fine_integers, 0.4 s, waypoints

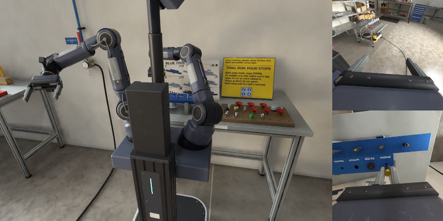R 468 165 128, 0 0 -100, 0 100 0, 17. L -169 476 296, -86 -32 -41, -35 94 0, 110. Base. Camera -784 -235 608, 86 24 -46, 24 -97 -4
46765,16488,12760,8,-31366,28,1650,-16886,47589,29630,3522,-19679,2292,11000,0,0,0

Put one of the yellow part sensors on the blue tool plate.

46751,16281,12764,9,-31368,13,0,-16885,47590,29632,3521,-19677,2292,11000,-2,-17,-3
